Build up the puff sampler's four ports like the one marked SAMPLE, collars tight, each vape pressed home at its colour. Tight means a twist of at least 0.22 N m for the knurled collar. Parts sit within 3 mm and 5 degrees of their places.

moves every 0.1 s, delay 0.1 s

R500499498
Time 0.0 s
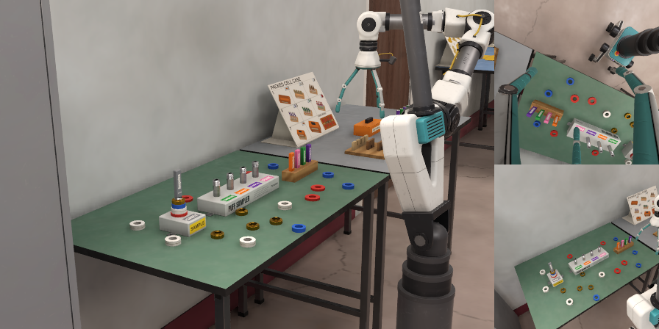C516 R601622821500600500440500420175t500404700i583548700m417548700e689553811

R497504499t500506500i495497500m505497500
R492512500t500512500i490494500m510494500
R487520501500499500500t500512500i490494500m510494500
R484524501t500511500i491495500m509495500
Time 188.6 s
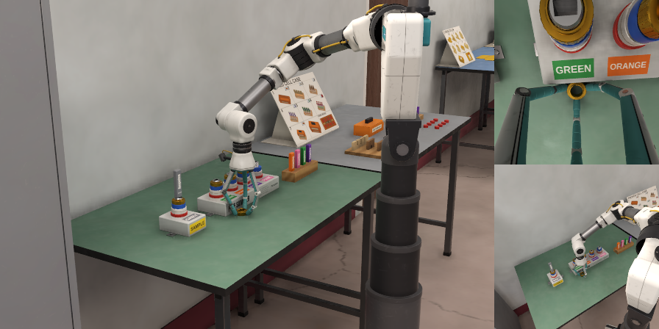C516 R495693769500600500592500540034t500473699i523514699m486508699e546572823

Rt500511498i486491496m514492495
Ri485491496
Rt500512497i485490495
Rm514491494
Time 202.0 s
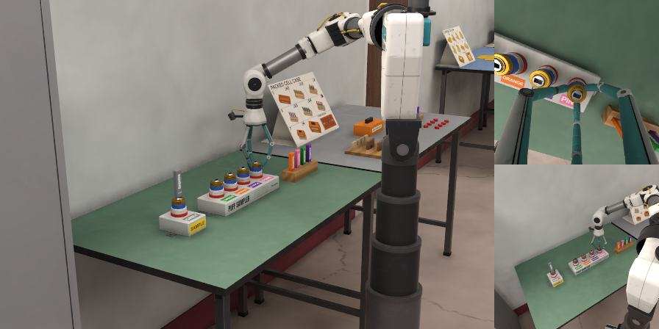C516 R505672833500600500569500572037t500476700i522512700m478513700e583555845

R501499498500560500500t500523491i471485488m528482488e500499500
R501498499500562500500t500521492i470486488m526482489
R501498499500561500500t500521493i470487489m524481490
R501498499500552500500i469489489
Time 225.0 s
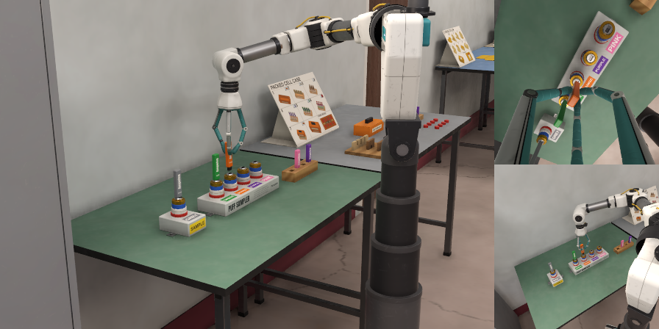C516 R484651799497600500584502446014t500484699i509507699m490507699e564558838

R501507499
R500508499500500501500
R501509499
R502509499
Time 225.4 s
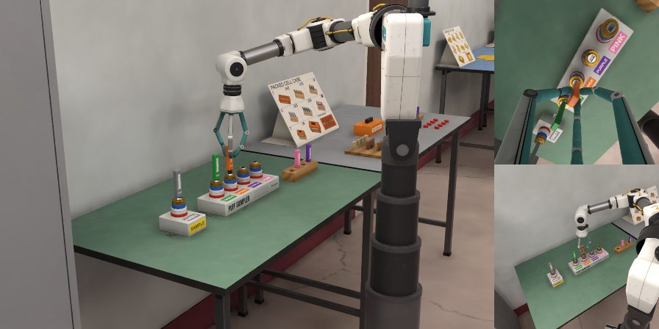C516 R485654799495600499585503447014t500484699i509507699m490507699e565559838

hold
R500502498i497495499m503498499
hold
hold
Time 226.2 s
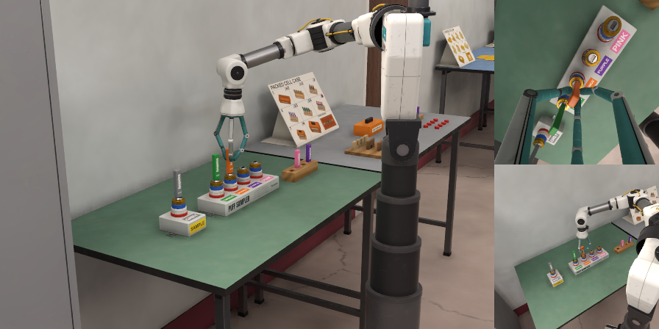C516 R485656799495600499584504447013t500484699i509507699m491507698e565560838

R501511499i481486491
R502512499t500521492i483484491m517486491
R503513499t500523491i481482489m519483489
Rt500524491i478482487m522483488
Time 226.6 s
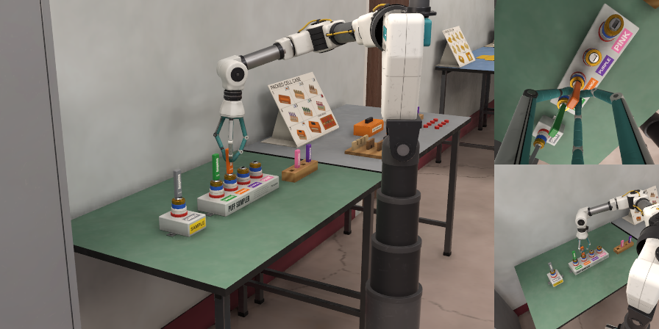C516 R484657799494600499584505446008t500486698i504507697m495507696e565560838

R502506499i478482488
R502499499m521484489
R502495499
R503495499
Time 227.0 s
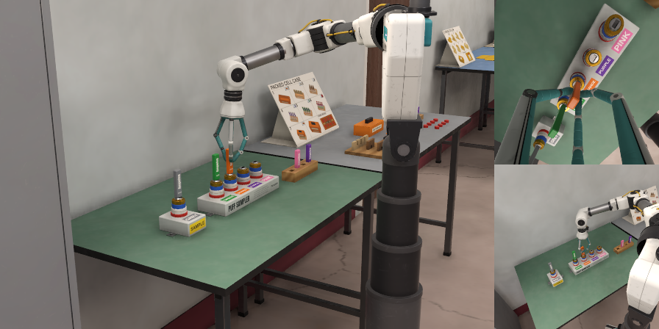C516 R484658799494600499584505446007t500486698i503507697m495507696e565561838

hold
Rt500517495i486486493m513488494
Rt500519494i484485491m516487492
Rt500522492i481484489m519485490
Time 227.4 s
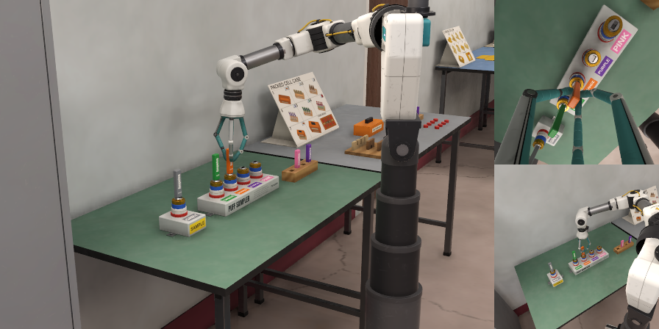C516 R484657799495600499584504447007t500486698i503507697m495507697e565560838

Rt500518494i484487491m516489492
R501498498t500506499i495496498m505496498
Rt500499500i501500500m499500500
R500499499t500499500i501501500m499501500
R500499499t500499500i501501500m498501500
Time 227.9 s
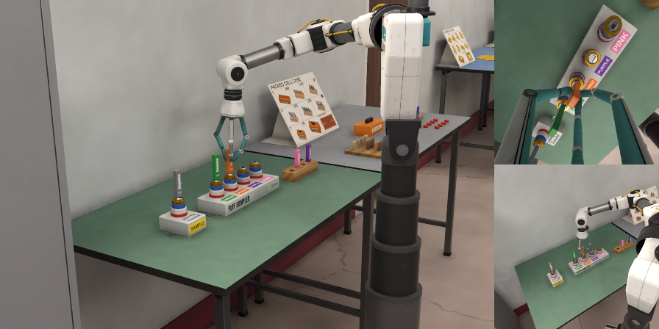C516 R485657799495600499584504447011t500483699i505508698m494508697e565560838

Rt500498500i502501500m498501500
Rt500494500i508503500m492503500
R501497499t500488500i518507501m485506501
R501493499t500488500i518506501m484506501
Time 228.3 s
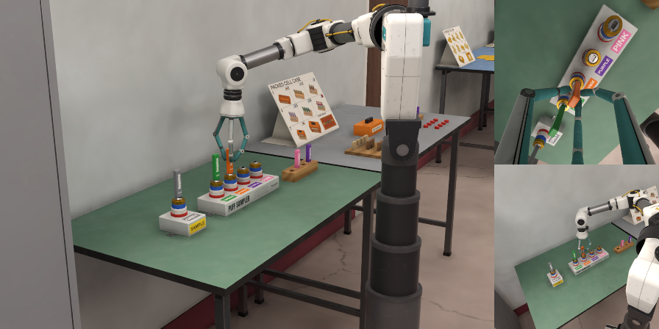C516 R484657799495600499584504447021t500479699i510510698m488510697e565560838

R501481499t500493500i512504501m489504501
R501467499m495502501
R503451501t500500501i502500501e507480506
R507444506501500499500m499500501
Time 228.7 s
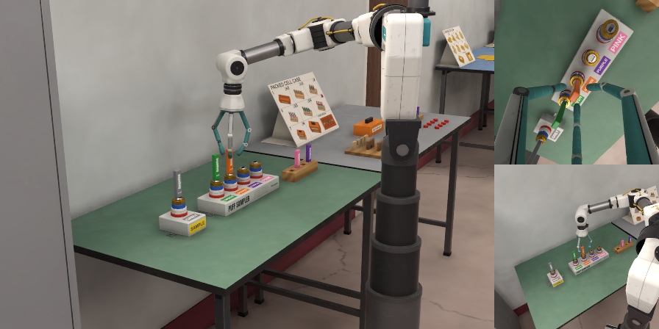C516 R484650799494600499584504447047t500469699i525516699m474515699e566559839

R520460521
R533483536
R542502548
R545510552500500499500
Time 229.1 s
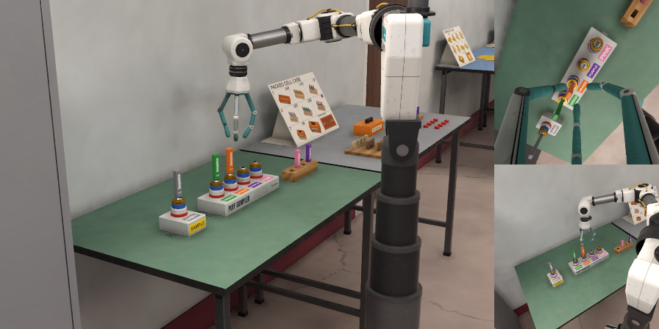C516 R491639807495600500584504447048t500469700i526515700m474515700e573552842

R545512552
R545513552500500499500
R545513552500500499500
R546514552
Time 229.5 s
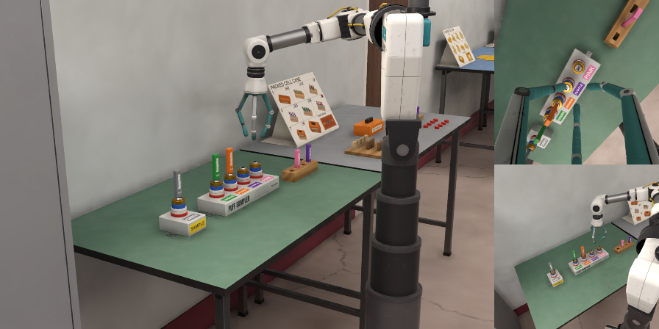C516 R506643825496600499584503447048t500469700i526515700m474515700e591551847

R546514552500500499500
R546514552
R545513552501500499500
R545513552501500499500
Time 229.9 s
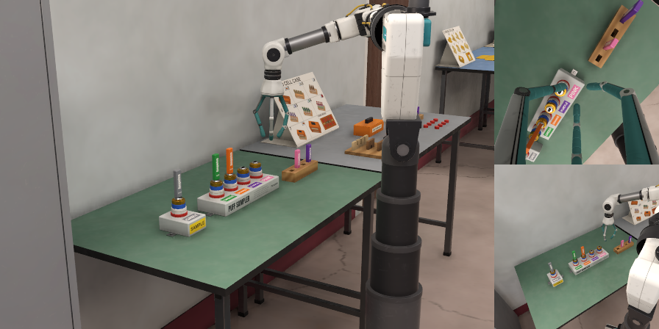C516 R522649843497600499585502447048t500469700i526515700m474515700e607549848

R545513552
R546513552501500499500
R546513552
R546513552
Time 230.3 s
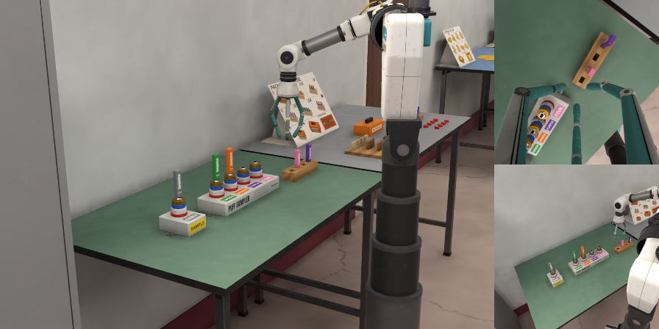C516 R537654861498600500585501447048t500469700i526515700m474515700e619545848

R545513552500500499500e516498498
R544514551e511500499
R538514544e505503500
R530515534e500503500
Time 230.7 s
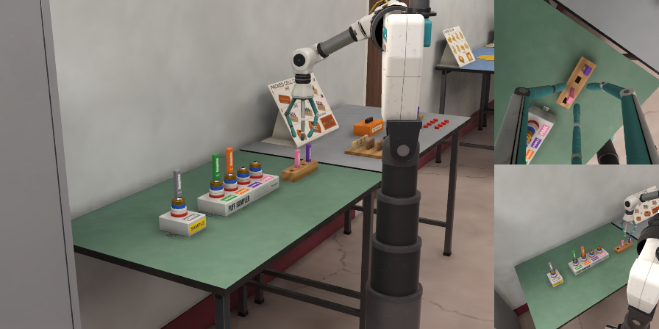C516 R552659879499600499585500447048t500469700i526515700m474515700e625544847

R519511520501500500500
hold
hold
hold
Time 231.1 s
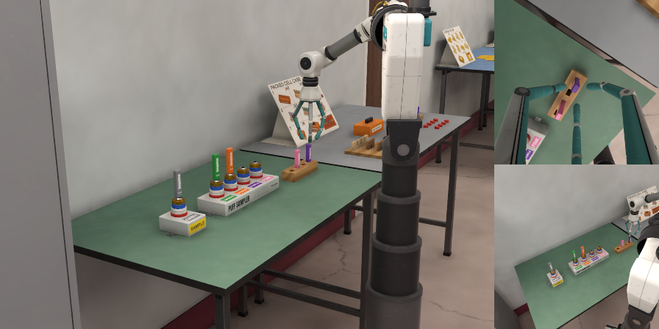C516 R558663887499600500585500447048t500469700i526515700m474515700e626544846

hold
R500508498501499500500t500504500i497498500m503498500
R500518498500497499500t500506500i495497500m504497500
R500530498500497499500t500506500i495497500m504497500
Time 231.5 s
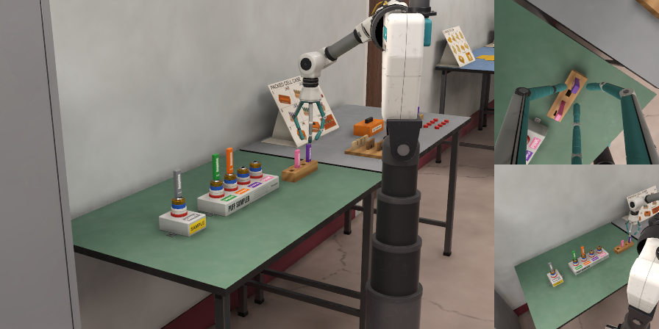C516 R558664887499600500585501447044t500472700i525514700m475514700e626544846

R500535498t500506500i495497500m505497500
R500531498t500506500i495497500m505498500
R501522498t500506500i495497500m505498500
R501511498t500506500i495497500m504497500
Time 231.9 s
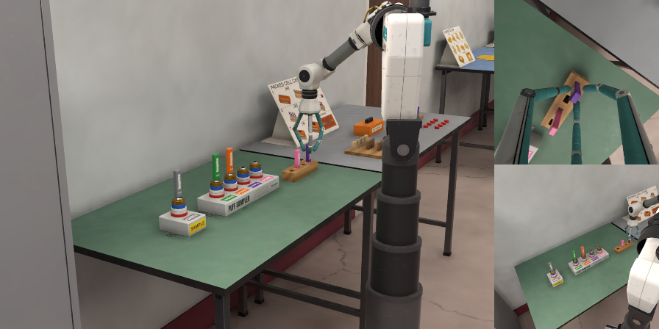C516 R558675886501600500586499449029t500480700i518510700m481511700e619547848

Rt500506500i495497500m504497500
Rt500506500i495497500m504497500
Rt500501500i499499500m505498500
Rt500504498i495497498m505497498
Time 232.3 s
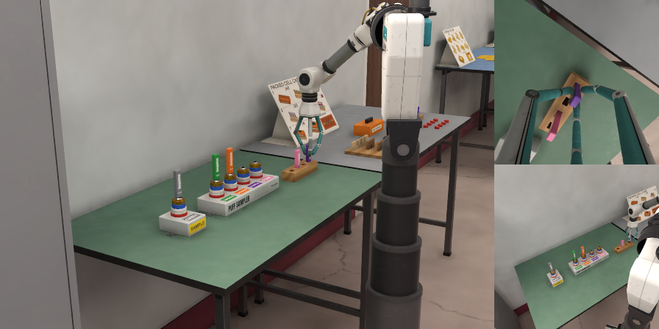C516 R558677887500600500586500449019t500485700i514508700m485509700e618548848

Rt500508496i490494495m509494496
Rt500509497i490494496m508495497
Rm507495497
Rt500507498i493494497
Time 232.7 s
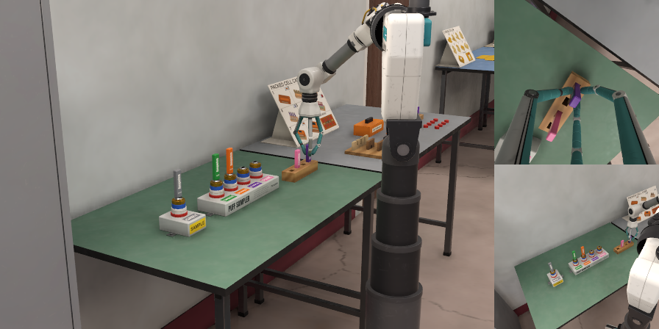C516 R558678887500600500586500449017t500486699i512508699m487508699e618548848

hold
Rt500506498i496494498m505495498
Rt500505499i498495499m503495499
hold
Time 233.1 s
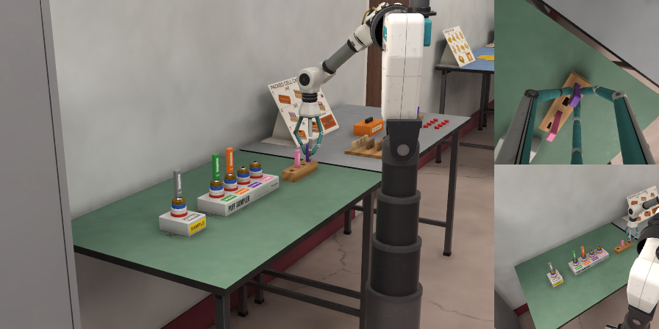C516 R558678887500600500586500449016t500485699i511508699m487508699e618548848

Rt500506498
R501495498t500507498i498495499
R501490498
R501479498
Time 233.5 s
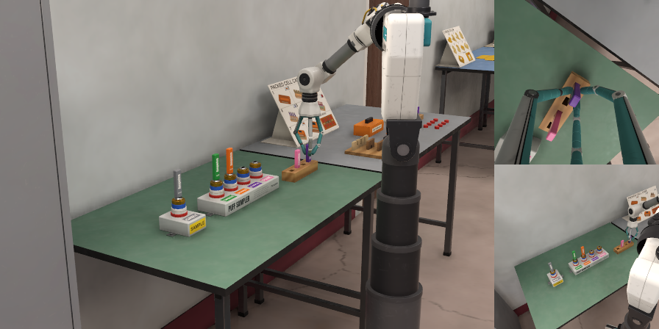C516 R558677887500600500586500449017t500485700i512508699m486508699e618548848

R500467498
R501465498
R501475498i497494499m504495498
Rt500508497i496494498m505494497
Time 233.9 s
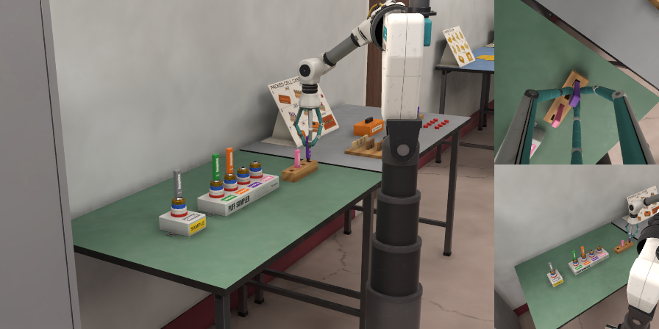C516 R558668886500600500586500449017t500485700i512507699m487508699e622546847

Rt500507498i497495499m504495498
Ri498496499m502495499
Rt500506499
R500496498
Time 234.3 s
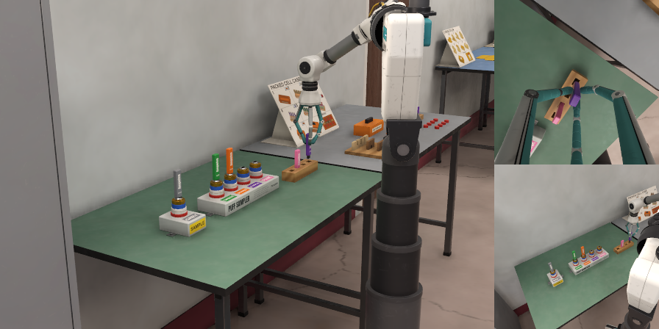C516 R558667886500600500586500449017t500485700i512507699m487508699e624545847

R499485497t500507498
R497472495
R490458486e512495498
R482452476e510497498
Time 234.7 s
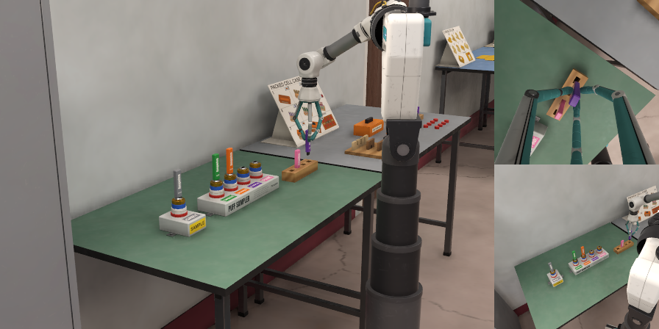C516 R557661886500600500586500449017t500485700i512507699m486508699e625544847

R471457465500501500500
R464466458500502500500
R459479452500503500500
R457487449
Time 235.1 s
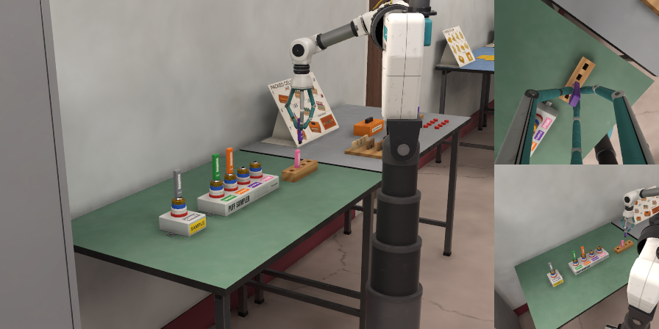C516 R547648875500600500585501448017t500485700i512507699m486508699e628543846

R456494448500503500500
R455498447499503500500
R455500447499503500500
R456501447499503500500
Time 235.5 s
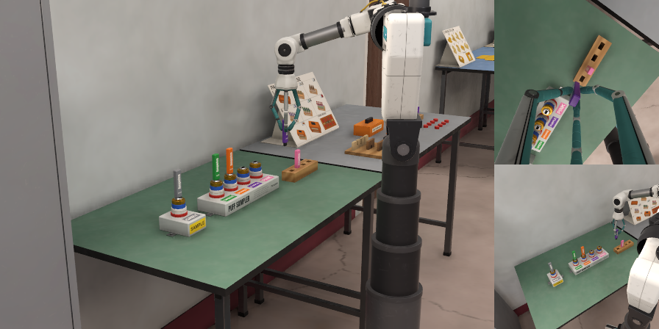C516 R532646857500600500583500445017t500485700i512507699m486508699e619545848

R456500447500503500500
R456500448500503500500
R455500448500503500500
R455501448500503500500e450512495
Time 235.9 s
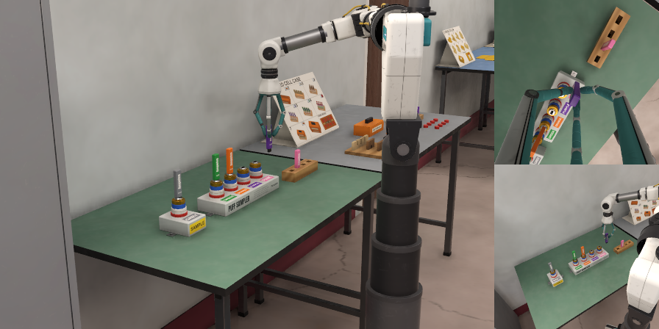C516 R517647840500600500581500442017t500485700i512507699m486508699e604549848

R456502447500503500500e448511492
R457502449500503501500e449509490
R463504455500503501500
R471505464
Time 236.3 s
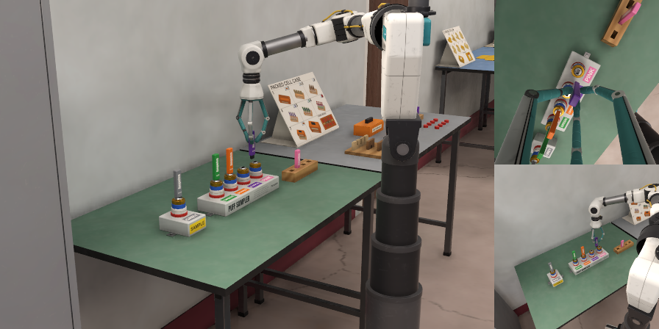C516 R501648823500600500579500439017t500485700i512507699m486508699e587553846

R482504477
hold
hold
hold
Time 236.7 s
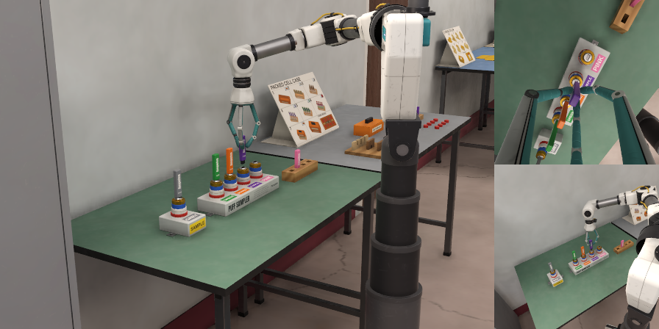C516 R495650816500600500578500438017t500485700i512507699m486508699e577555843

hold
hold
R501501497501499501500
R502504497502499501500
R502506497502499501500
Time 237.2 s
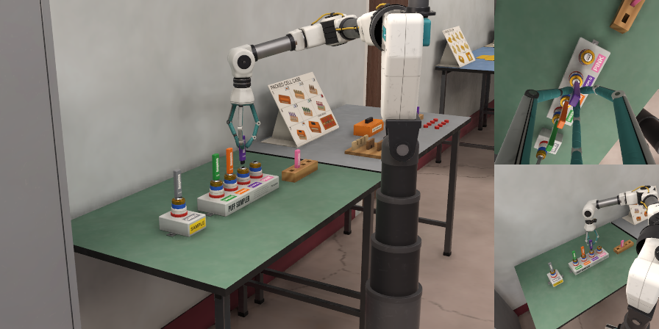C516 R495650816499600500579500438017t500485700i512507699m486508699e577555844

R502507498
R501507499
R501508499
R501509499
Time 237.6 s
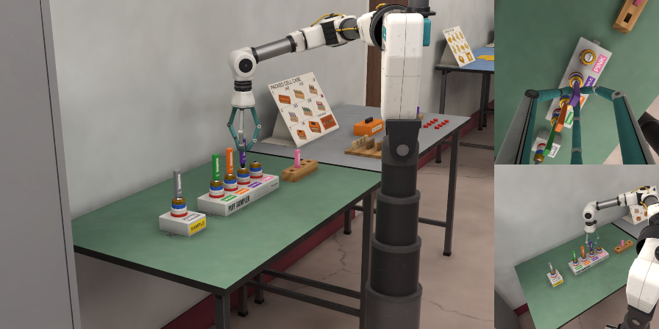C516 R495653816499600502579502439017t500485700i512507699m486508699e577556843

R501509498
hold
hold
hold
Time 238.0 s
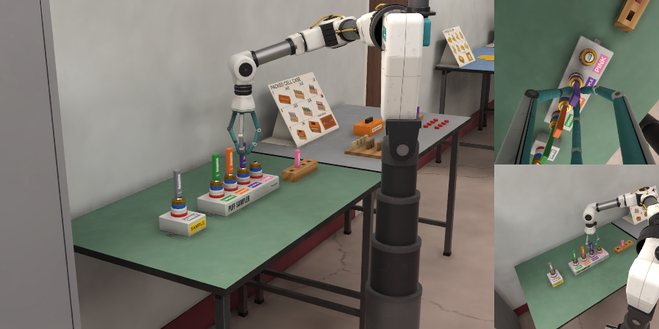C516 R495656816499600502579502439017t500485700i512507699m486508699e576557843

R501505499t500510497i496494498m505494498
R501511499t500515495i489489495m511489495
R502513499t500520492i481485491m519485491
R502513500t500523491i479483489m522482489
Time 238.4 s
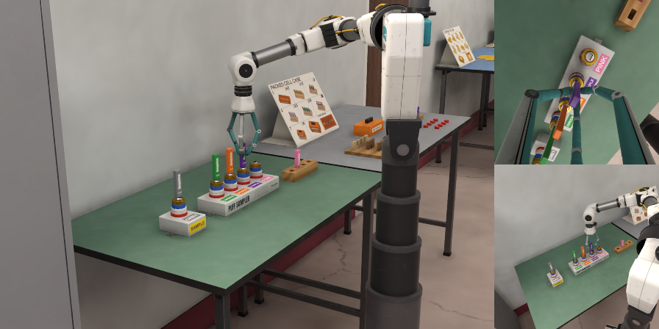C516 R495657815498600502579502439014t500486699i510507699m488508698e576558843

R502512500t500525489i478481488m523481488
R502509500t500525491i475483487m526483488
R502501499
R502494499
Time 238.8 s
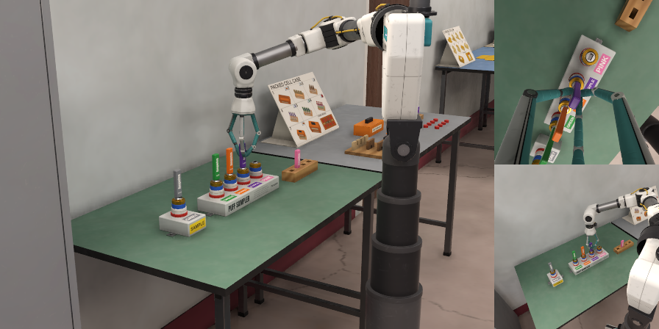C516 R495658816498600502579503439008t500487697i506507697m496508696e576558843

R502493499m519483489
hold
R502495498
hold
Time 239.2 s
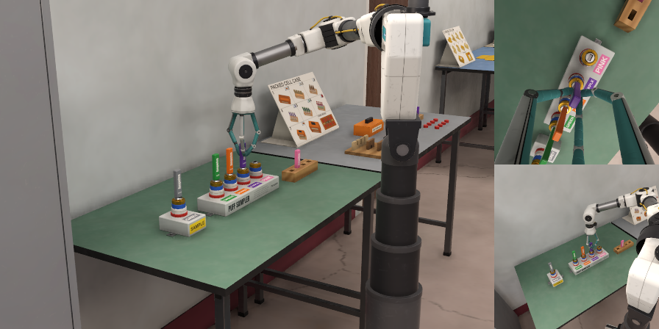C516 R495657816499600502579502439008t500487698i505507697m497508697e576558843

hold
R501497498t500513496i488491494m510491495
R501498498t500501500i500500501m500500501
R501499499t500499500i501500500m499500500
Rt500499500i501500500m499500500
